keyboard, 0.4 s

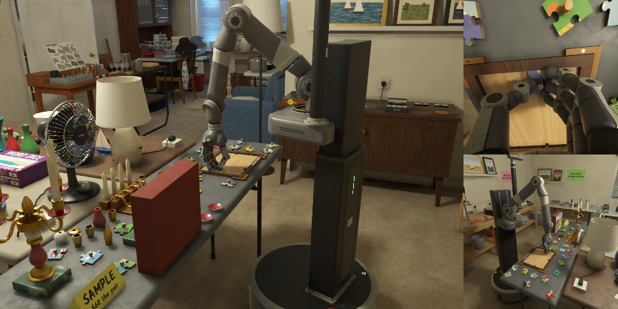R -85 686 1763, 1 100 1, -87 0 50, 16, tips 0 -20 175, 30 17 178, 0 19 178, -30 17 178. Base. Camera 722, -1 34 94, 100 2 0

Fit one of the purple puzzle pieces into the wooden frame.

> z11 thumb 0 -1 0 index 0 3 0 middle 0 3 0 ring 0 2 0
